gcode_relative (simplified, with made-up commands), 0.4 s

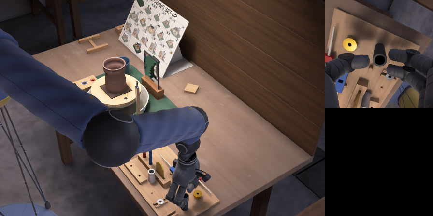R 551 -621 836, 0 0 -100, -93 -36 0, 29, tips 0 -27 159, 15 25 160, -15 25 160. Base. Camera -58 -1430 2106, 41 64 -65, 84 -54 0

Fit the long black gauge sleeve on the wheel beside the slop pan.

G91 G1 X-0.3 Y0.5 Z-0.9 A0.0 B0.0 C0.0 S12.9
M100 (thumb) 0.0 11.8 0.1
M100 (index) 0.0 -11.6 -0.1
M100 (middle) 0.0 -12.0 -0.1
